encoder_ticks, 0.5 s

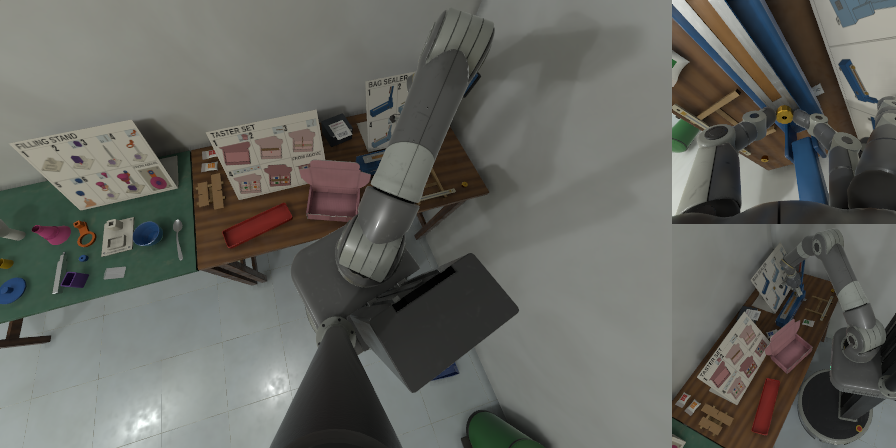R joints 56 55 7 85 -39 50 5, 410 -520 103, -16 -13 -98, 64 -77 0, 21, tips 0 -22 175, 30 118 162, 0 22 177, -30 119 162. Torso joints 889. Camera -10 128 912, 31 -18 -93, -51 -86 0
2680,2669,2125,3017,1603,2618,2106,21,0,-22,175,30,118,162,0,22,177,-30,119,162,889

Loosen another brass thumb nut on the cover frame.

2785,2633,2231,3129,1483,2458,1721,5,0,-12,172,30,103,173,0,6,171,-30,106,171,890
